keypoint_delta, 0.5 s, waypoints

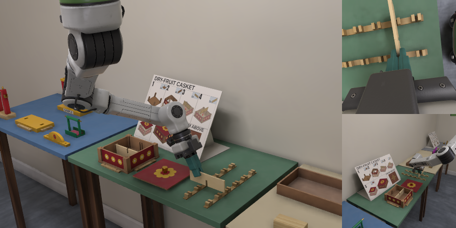R 48 736 1368, 35 88 -31, -67 0 -74, 5. Base. Camera 810, -2 35 94, 100 6 0

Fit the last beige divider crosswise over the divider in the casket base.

R419450546511500529528500529 B500500500
